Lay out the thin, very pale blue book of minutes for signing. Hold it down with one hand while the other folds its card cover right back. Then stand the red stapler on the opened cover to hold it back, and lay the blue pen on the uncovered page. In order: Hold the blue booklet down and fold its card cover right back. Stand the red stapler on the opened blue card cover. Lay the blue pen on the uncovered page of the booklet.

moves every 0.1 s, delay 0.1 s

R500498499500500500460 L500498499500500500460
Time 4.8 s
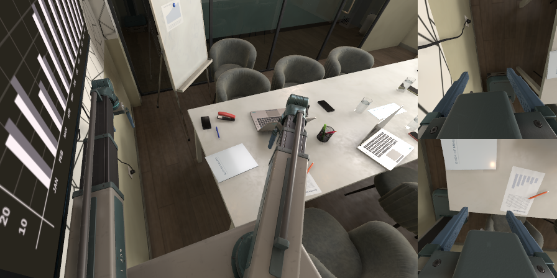C550 R582675389500600499594500533080e572612366 L392675414500600500594500534080e400612391

R499498500500501501460 L506498504501501499460
R497498501500502503460 L516498511503502498460
R495498502500503506500 L529498521506503497500
R493498504500504509500 L541497528508504496460
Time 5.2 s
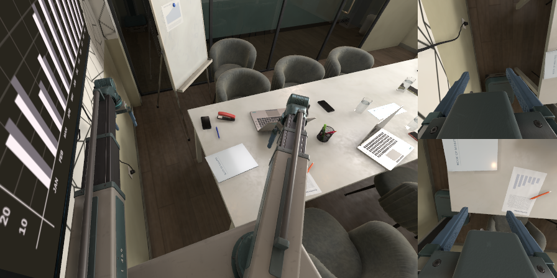C550 R581675390497600499595503531080e573612367 L396675418502600503595497532070e402612392

R492497505500505510500 L551496533510505495460
R491495506500505511500 L555495534510505495460
R491494506500505511460 L558494533510505494466
R492493506500505511460 L560493532510505493500
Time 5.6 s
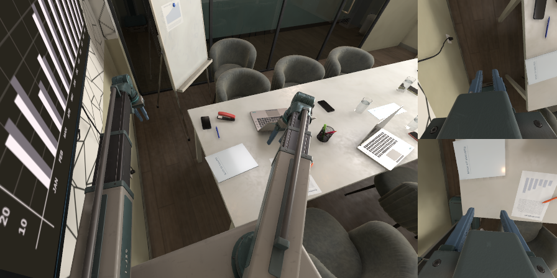C550 R577674393482598499595517524047e577612369 L418674432509598515596487524013e415612397

R492492506500505511460 L561492529510505493500
R492491507500505512500 L562491527510505493500
R493490507500505512500 L563489525509504492500
R493489506499505511500 L564488523509504492500
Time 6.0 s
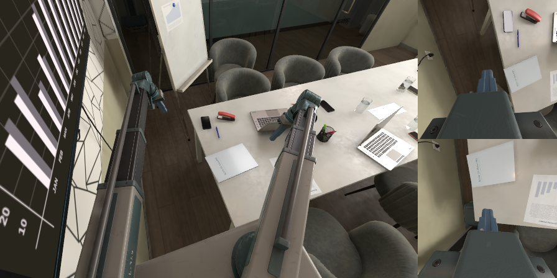C550 R574671396464593501592535516000e584612373 L447671447522593529595473514000e436612404

R494489506499504511500 L563487520509504492500
R495488507500504511500 L564487518509504491500
R495487507500504511500 L564486516508503491500
R495486506500503511500 L565485514507503491500
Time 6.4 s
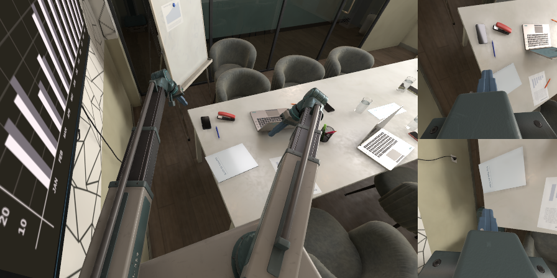C550 R572667399452588503587548511000e589612375 L471667455533587537593463506000e448612406

R496484506500503511500 L566484511507503491500
R498483506500503511500 L565483509507503491500
R498483506500503511500 L566482507507503490500
R498483506500503511500 L565482505507502490500
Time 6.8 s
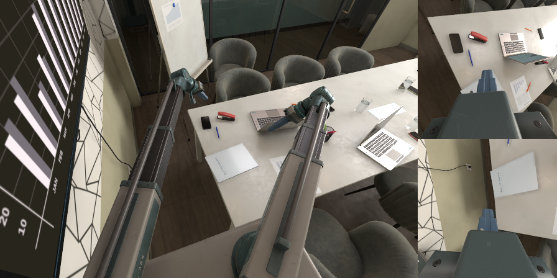C550 R571662403438579505579561507000e595612377 L499661460545578544587451498000e466612407

R499482505500502511500 L564481502506502490500
R501481505501502511500 L563481500506502490500
R501482504501502510500 L556482499505502491500
R501485503500502508500 L547484497504502492500
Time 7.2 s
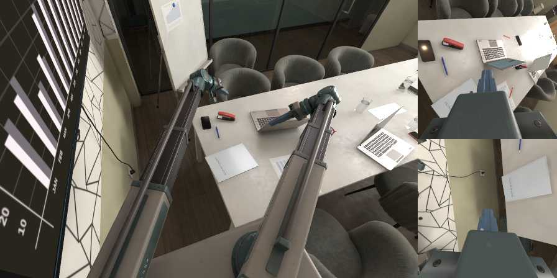C550 R571655405427568507568573505000e601612379 L526654462556567549580440491000e484612407

R500488502500501506500 L534487497503501494500
R500491501500500504500 L524490497502501496500
R500494500501500503500 L513494497501500497500
R499496499 L505496498
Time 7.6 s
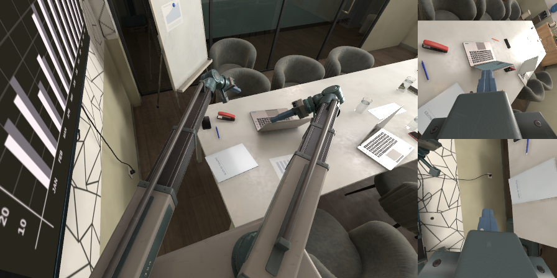C550 R571651407422562508562578504000e605612380 L540650461561561550575435488000e494612406

R499497498500500500500
hold
hold
hold
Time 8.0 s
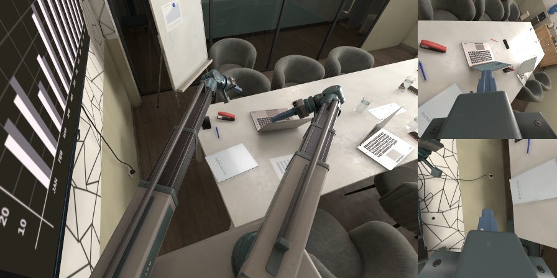C550 R571651407422562508562578504000e606612380 L540650461562560550574434488000e495612405

hold
R499500499 L499500498
R499503499 L499503498
R499506499e500509500 L499507499e500509501
R499510498e500512500 L499510499e500512502
R499513498e500515500 L499513499e500515501
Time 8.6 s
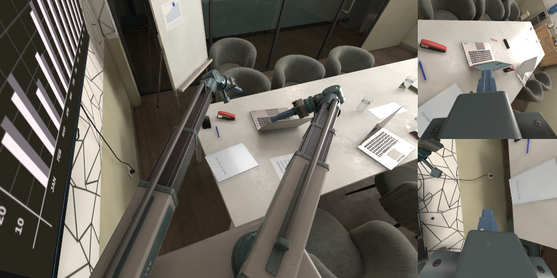C550 R571651407422561508562578504000e606612380 L540650461562560550574434488000e495612405

R499516498e500518500 L499516498e500518501
R499519499e500520500 L499519498e500520501
R500523499e499522500 L499523498e501522502
R500525499e499523500 L500526499e502523503
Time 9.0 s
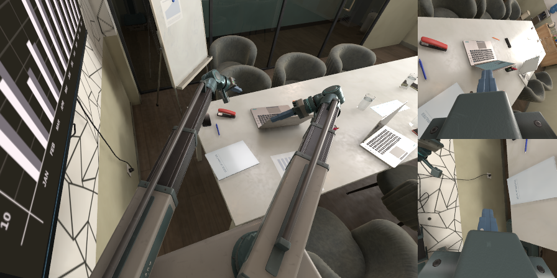C550 R571651407422562508562578504000e606612380 L540650461562560550574434488000e495612405

R499527498e498523500 L500527499e503523503
R499525498e498522500 L499525499e501522502
R499524499e500522500 L499524498e500522501
R500524499e500523500 L499524498e501523501
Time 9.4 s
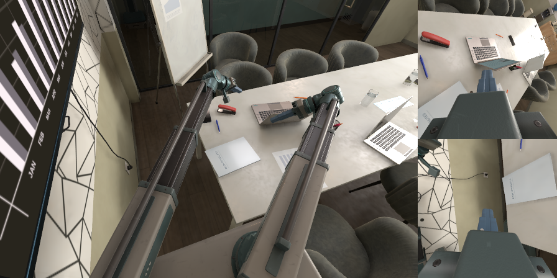C550 R571652407423563508563577504000e605612380 L540651461561562550575435489000e496612406

R500523499e500522500 L499524499e501522501
R499523498e500523500 L499523499e500523502
R499523498e500522499 L499523499e500522501
R499525498e499523500 L499524498e501523502
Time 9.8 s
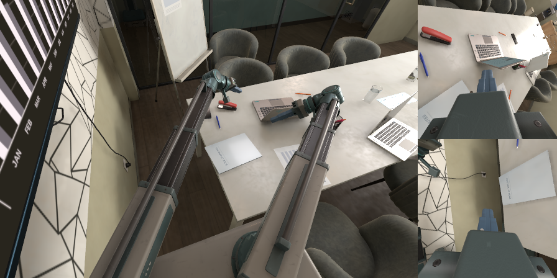C550 R571652407423563508563577504000e605613380 L540651461561562550575435489000e496613406

R500525499e500523500 L500525499e501523502
R499523499e500523500 L500523499e501523501
R499522499e501522500 L500523499e500522501
R499523498e500523500 L499524498e500523501
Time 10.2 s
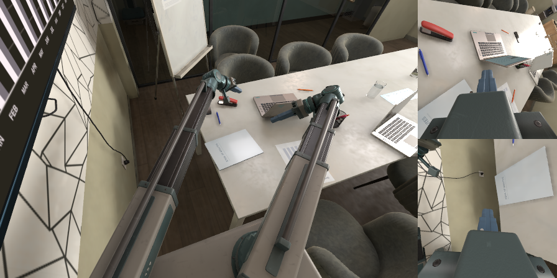C550 R571652407423563508563577504000e605612380 L540651461561562550575435489000e496612406

R500524499e500522500 L499524498e500522501
R500525499e500522500 L499524498e500522501
R500523499e500522500 L499523499e500522501
R499523498e500522500 L499523499e500522502
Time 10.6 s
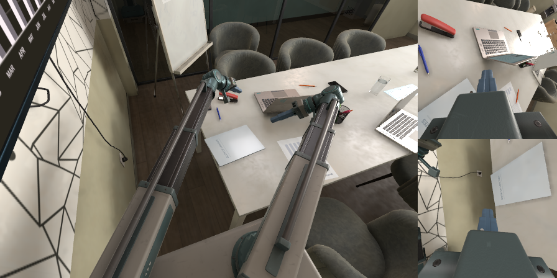C550 R571652407423563508564577504000e605613380 L540651461561562550575435489000e496613406

R499523498e500522500 L499524499e501522502
R499524499e499523500 L500524499e501523502
R499524499e500523500 L500524499e501523502
R500524499e500523500 L500524499e501523501
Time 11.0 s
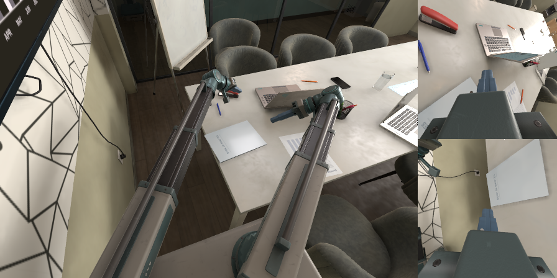C550 R571652407423563508563577504000e605613380 L540651461561562550575435489000e496613406

R500523499e500523500 L499523498e500523501
R500524499e500523500 L499524498e500523501
R499523499e500523500 L499524499e500523501
R499524499e499522500 L500524499e501522502
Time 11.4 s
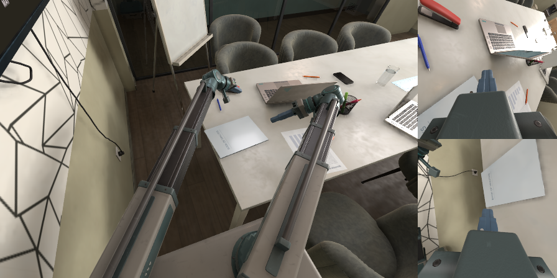C550 R571652407423563508563577504000e605612380 L540651461561562550575435489000e496612406

R499524499e499522500 L500524499e501522502
R499524498e500523499 L499524499e500523501
R500524498e500523499 L499524499e500523501
R500523499e500522500 L499523499e500522501
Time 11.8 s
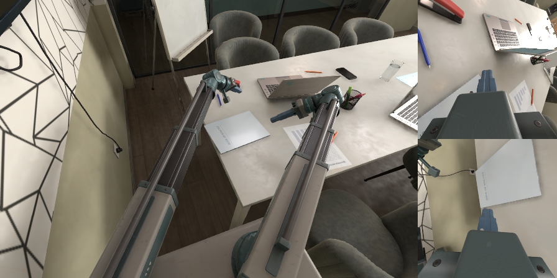C550 R571652407423563508563577504000e605612380 L540651461561562550575435489000e496612406

R500523499e500523500 L500524499e500523501
R499523499e500523500 L500523499e500523501
R499522499e500522500 L500522498e500522500
R499520499e501522500 L499520498e499522500
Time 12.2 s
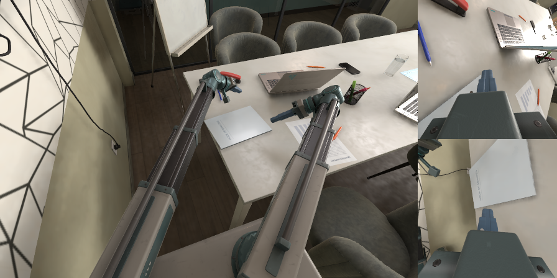C550 R571652407423563508563577504000e605613380 L540651461561562550575435489000e496613406

R500516499e503521500 L499516499e498521500
R500512499e502517500 L499513499e499517501
R499508499e501511500 L500508499e500511501
R499504499e500507500 L500504499e500507501
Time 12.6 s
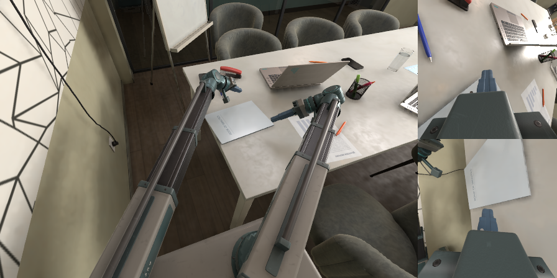C550 R571651407422561508562578504000e606612380 L540650461562560550574434488000e495612405

R499501499e500503500 L500501499e500503501
R500499499
hold
hold
hold
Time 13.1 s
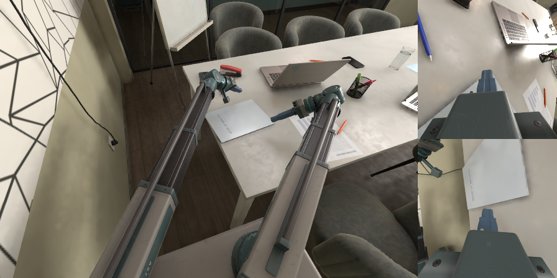C550 R571651407422562508562578504000e606612380 L540650461562560550574434488000e496612406

R499501499e500503500 L499501499e500503501
R499508499e500510500 L499508499e500510501
R499517499e500518500 L499517499e500518502
R500524499e499522500 L500524499e501522502
R500527499e498523500 L500527499e502523503
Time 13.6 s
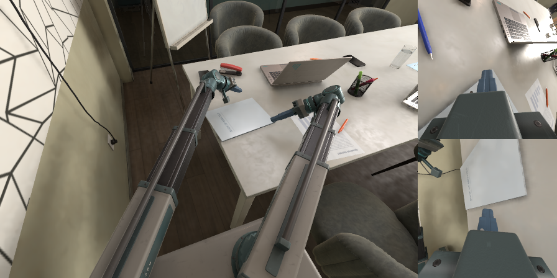C550 R571651407422562508562578504000e606612380 L540650461562560550574434488000e495612406

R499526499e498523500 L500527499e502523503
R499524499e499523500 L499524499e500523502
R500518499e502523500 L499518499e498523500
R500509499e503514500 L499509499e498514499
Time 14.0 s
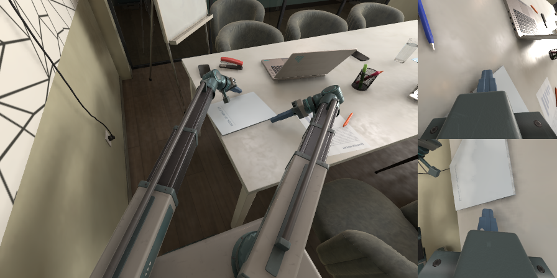C550 R571652407423563508563577504000e605612380 L540651461561562550575435489000e496612406

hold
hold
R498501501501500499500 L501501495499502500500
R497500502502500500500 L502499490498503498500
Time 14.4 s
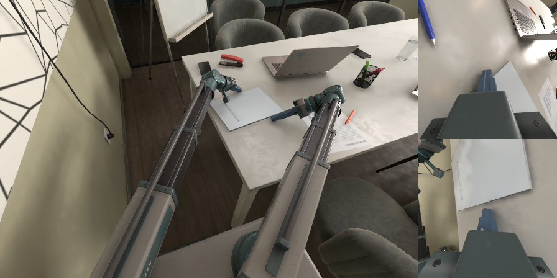C550 R571650408421560509561579504000e607612381 L541649462562559551574433488000e496612406

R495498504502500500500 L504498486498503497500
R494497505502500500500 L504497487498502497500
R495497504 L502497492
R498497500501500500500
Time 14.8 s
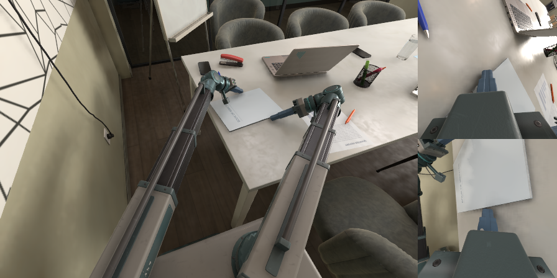C550 R570649408420559510560580506000e606612381 L542649457566558548571431487000e494612403

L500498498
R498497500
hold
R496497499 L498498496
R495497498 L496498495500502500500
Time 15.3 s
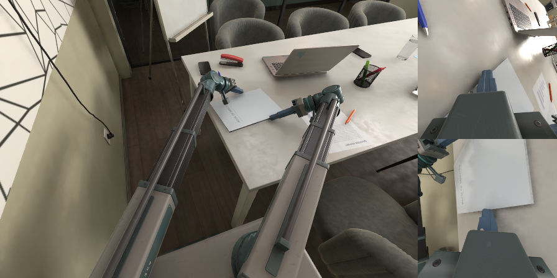C550 R570649408420559510560580507000e606612381 L542648457566558548570430487000e494612403

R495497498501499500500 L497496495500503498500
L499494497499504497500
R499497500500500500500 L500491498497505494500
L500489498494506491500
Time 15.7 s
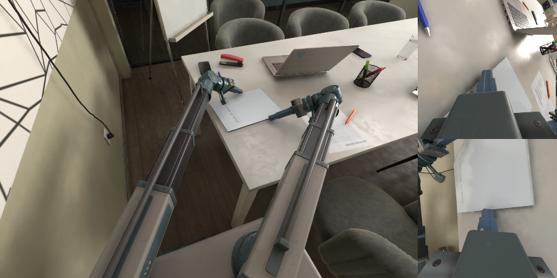C550 R568649408420559509560580507000e604612380 L541648456569556545568429485000e492612403

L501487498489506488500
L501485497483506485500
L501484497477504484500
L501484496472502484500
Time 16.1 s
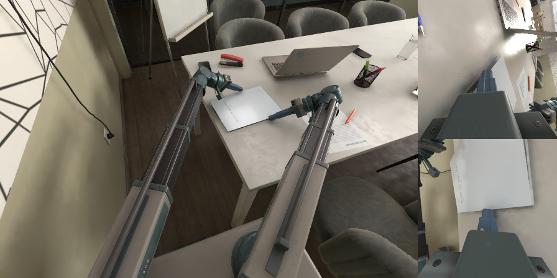C550 R568649408420559509560580507000e604612380 L541643456581550531554416492000e485612412

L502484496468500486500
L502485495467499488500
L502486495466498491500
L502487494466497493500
